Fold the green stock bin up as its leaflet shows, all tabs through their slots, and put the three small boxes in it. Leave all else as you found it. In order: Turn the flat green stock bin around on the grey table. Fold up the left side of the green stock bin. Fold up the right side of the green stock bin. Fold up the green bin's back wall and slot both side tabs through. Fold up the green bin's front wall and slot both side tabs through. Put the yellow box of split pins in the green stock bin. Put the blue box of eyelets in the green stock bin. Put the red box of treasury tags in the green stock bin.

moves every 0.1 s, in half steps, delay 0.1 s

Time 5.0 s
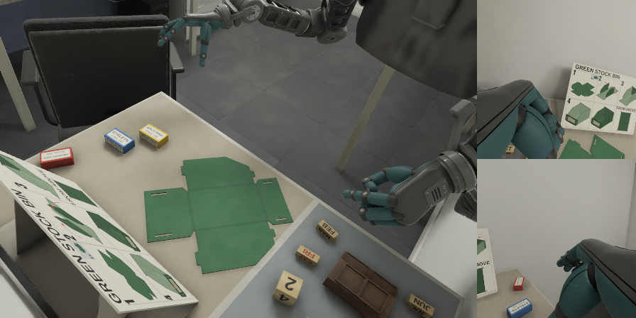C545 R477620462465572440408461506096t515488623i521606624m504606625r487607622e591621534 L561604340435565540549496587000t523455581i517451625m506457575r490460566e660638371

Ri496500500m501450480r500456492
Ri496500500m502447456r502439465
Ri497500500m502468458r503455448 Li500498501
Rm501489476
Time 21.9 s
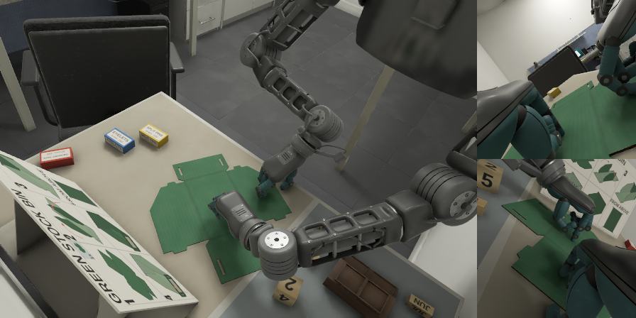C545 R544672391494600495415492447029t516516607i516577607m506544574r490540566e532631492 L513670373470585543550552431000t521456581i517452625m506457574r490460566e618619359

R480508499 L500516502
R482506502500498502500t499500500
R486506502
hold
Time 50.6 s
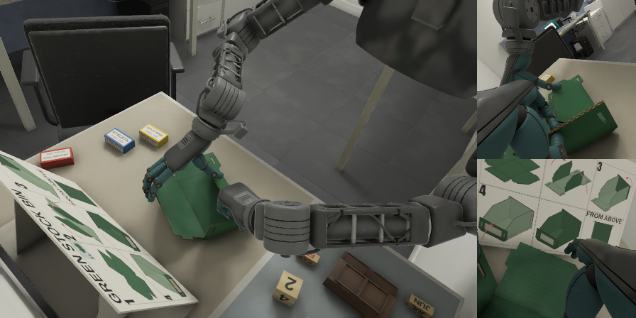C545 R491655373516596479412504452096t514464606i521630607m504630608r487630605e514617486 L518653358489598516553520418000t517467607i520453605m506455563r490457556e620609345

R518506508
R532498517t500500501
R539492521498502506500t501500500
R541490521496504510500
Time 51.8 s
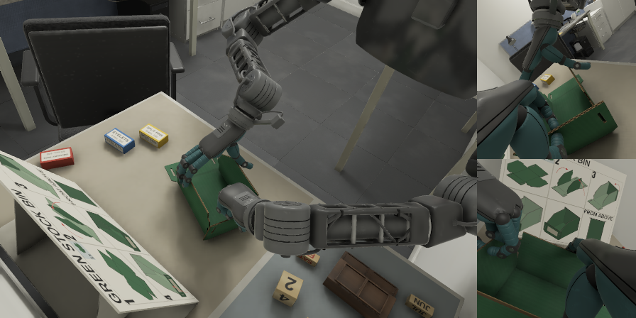C545 R508652383508597475411495454096t515464606i521629607m504631608r487631604e517618498 L518653358489598516553520418000t517467607i520453604m506455563r490457556e620609345

hold
hold
R502506504i499499501 L500512510
R502510504 L498510514
R502508504500500500500t500500499 L498510514
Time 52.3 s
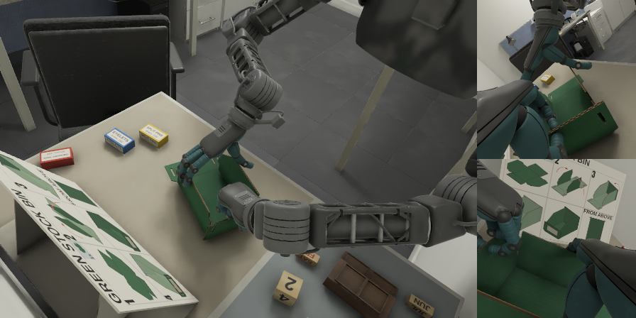C545 R508652383507597475411495454096t515464606i521630607m504631608r487631604e517619498 L517652359489598516553519418000t517467607i520453605m506455563r490457556e620609346

hold
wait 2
R504508504t500500501
R504510504
L500512510
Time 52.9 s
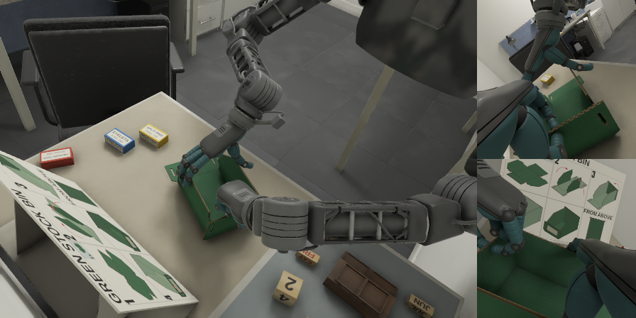C545 R508653383507596475411495454096t515463606i521630607m504631608r487631604e518619498 L517652359489598516553519418000t517467607i520453605m506455563r490457556e619609346

L498512514
Rt500501500 L496512516
L496512514
hold
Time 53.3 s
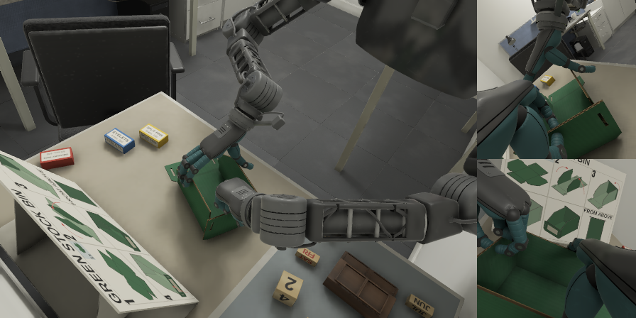C545 R508653383507596475411495454096t515463606i521630607m504631608r487631604e518619498 L516652361489598516553519418000t517467608i520453605m506455563r490457556e619609346

hold
hold
L498514510
R500502506t499501501 L496514516
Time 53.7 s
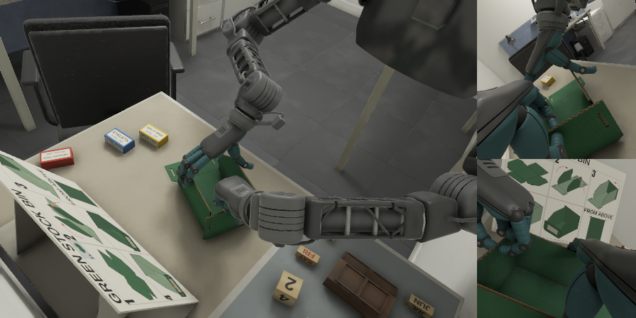C545 R508653383507596475411495454096t515464606i521630607m504631608r487631604e518619498 L516652362489598516553519418000t517467608i520453605m506455563r490457556e618609347

R492492514
R481478524500498500500i500498502 L500516508
R475470531500494500500i500499501
R471472539500490500500t500499500i501501499
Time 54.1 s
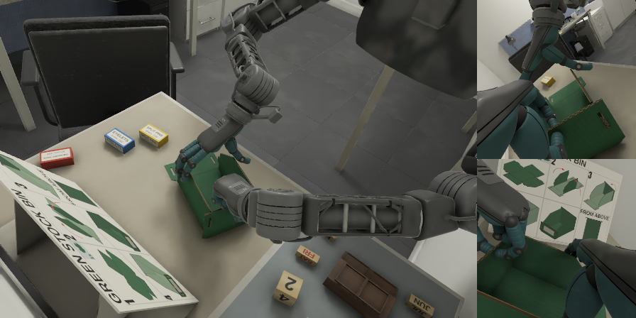C545 R505649387508597475412495453096t514464606i521628608m504631608r487631604e515615503 L515652363489598516553519418000t517467607i520452606m506455563r490457556e618609347

R461480555502484500500
R452488567502478500500
R456494565502478498500
R469496551502482498500
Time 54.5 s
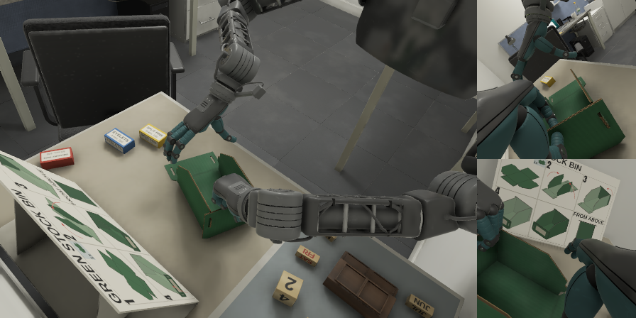C545 R496646399511597478420495441096t514464606i521629607m504631608r487631604e511602517 L515652363489598516553519418000t517467607i520452606m506455563r490457556e618609347

R483498528502490500500t501500500
R494498510 Lt501485489i504517486
hold
hold
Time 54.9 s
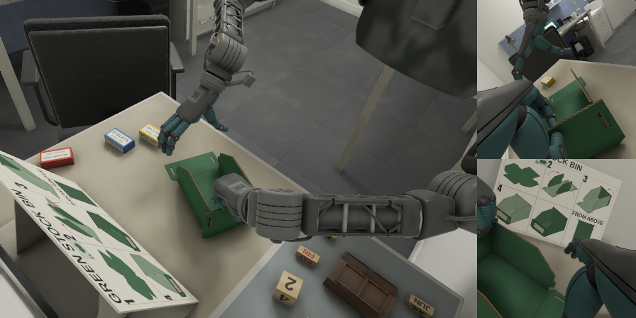C545 R494646403512597479422496437096t516464607i521629607m504631608r487631604e510597521 L515652363489598516553519418000t517466607i520452606m506455563r490457556e618609347

hold
hold
R502502504
hold
R502502504
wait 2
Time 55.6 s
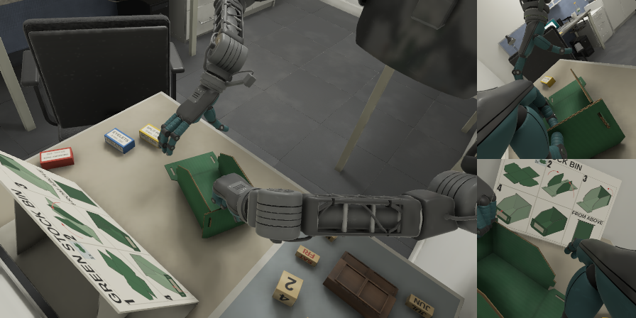C545 R494646403512597479422496437096t516464607i521629607m504631608r487631604e511597521 L515652363489598516553519418000t517466607i520452606m506455563r490457556e618609347

hold
Ri499499501m500498501
Rt500505505i498494506m499481507r500491505
Rt501512511i496486512m500442501r500457511
Rt501519514i495481514m502424477r501420488
Rt500519511i496482510m503441461r502427464
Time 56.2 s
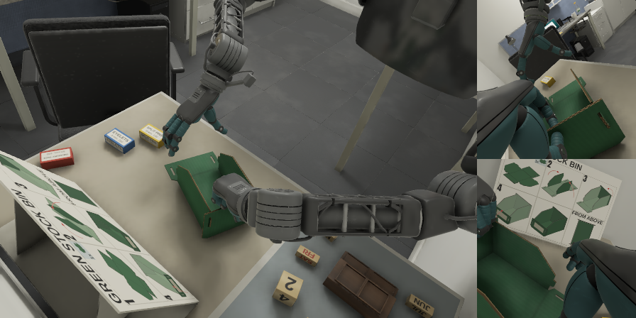C545 R494646403512597479422496437096t516475617i517616619m504571608r484580613e511597521 L515652363489598516553519418000t517466607i520452606m506455563r490457556e618609347

Ri498489505m502474470r506460457
Rt499506502m501493487 Lt501486490i504517485
Rm500498494
Rr500500494
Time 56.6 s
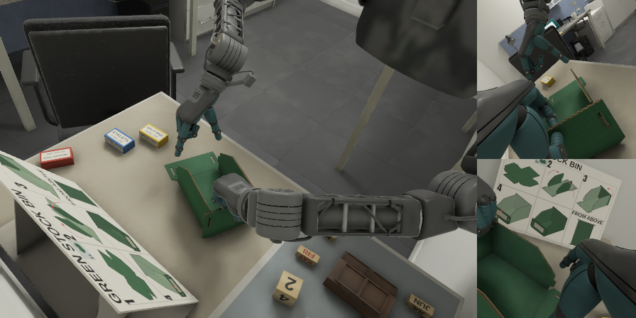C545 R494646403512597479422496437072t515488623i515606624m506544576r490540571e511597521 L515652363489598516553519418000t517466607i520452606m506455563r490457556e618609347

hold
Rr500500497
hold
Rt500502501i500498501
R500502506500492502500t500515501i500483499
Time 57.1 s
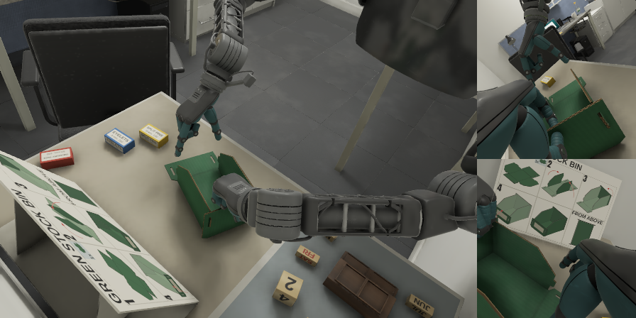C545 R494646403512597479422496437071t515488623i515605624m506544574r490540566e511597521 L515652363489598516553519418000t517466607i520452606m506455563r490457556e618609347

R496502512500478506500t500516500
R492504518502468508500t500512497i500487494
R492504518502466510500t500509492i501487484
R494504516502466510500t501511485
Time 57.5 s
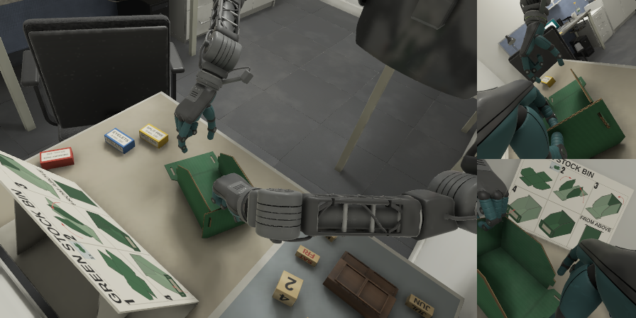C545 R493646406510598482437492423041t515507621i515582617m506544574r490540566e509590524 L515652363489598516553519418000t517466607i520452606m506455563r490457556e618609347

R494506516502466510500t500509487i500497492
R494506516502466508500i500500498
R494506514502466508500t499502499i500499499
R494508514502466510500t500508500i501491497m500500498r500500498
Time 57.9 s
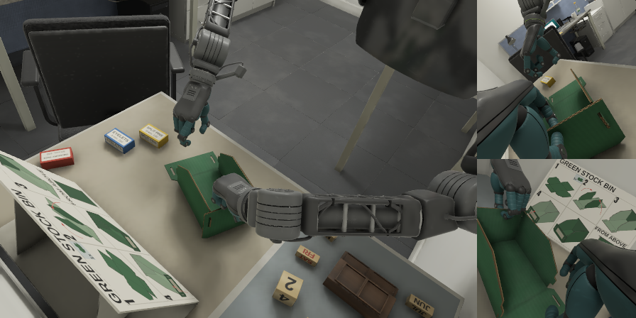C545 R491648409507599485459490409030t516516608i516577608m506544574r490540566e508584527 L515652363489598516553519418000t517466607i520452606m506455563r490457556e618609347

R498510512502466510500t500504499i500497499m500499500r500500499
R498512512502466508500t501499498i500503500m500500501r500500501
R498514510502464506500i499505501 Lt500486491i504518484
R496516510502464504500t500497499r500500501
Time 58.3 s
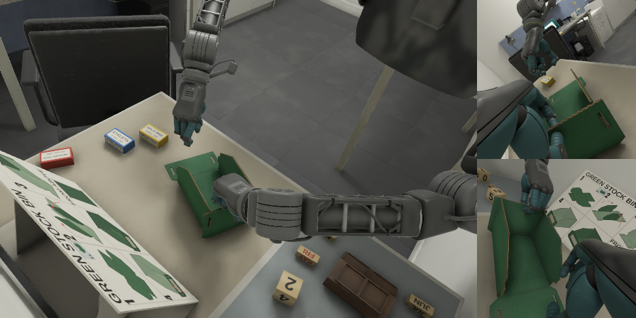C545 R490650411504599488484489402027t516518607i516577607m506544574r490540566e508582526 L515652363489598516553519418000t517466607i520452606m506455563r490457556e618609347

R498518506502464504500
R500522504502464504500
R502524504502464504500
R502522502500464504500
